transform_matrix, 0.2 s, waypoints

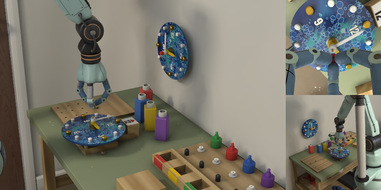R 358 -50 136, 1 0 -100, 48 -88 0, 7, tips 0 -11 133, 10 6 133, -10 6 133. Base. Camera -145 -1325 779, 43 81 -41, 88 -47 1
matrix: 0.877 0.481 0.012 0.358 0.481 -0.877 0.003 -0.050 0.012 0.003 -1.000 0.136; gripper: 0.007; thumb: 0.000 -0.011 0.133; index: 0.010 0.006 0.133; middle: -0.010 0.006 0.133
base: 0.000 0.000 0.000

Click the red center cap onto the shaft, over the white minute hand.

matrix: 0.877 0.481 0.008 0.353 0.481 -0.877 -0.002 -0.056 0.006 0.005 -1.000 0.121; gripper: 0.000; thumb: 0.000 -0.003 0.127; index: -0.001 -0.001 0.124; middle: 0.001 0.000 0.124
